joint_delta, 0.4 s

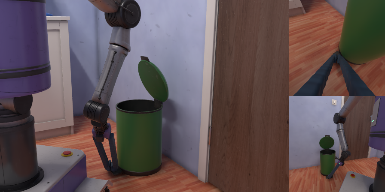R joints 30 114 93 159 54 -19, 532 -155 45, 49 4 -87, 9 -100 0, 0. Torso joints 63. Camera -805 -672 777, 94 24 -24, 25 -97 0

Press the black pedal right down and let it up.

R503484525497508497500
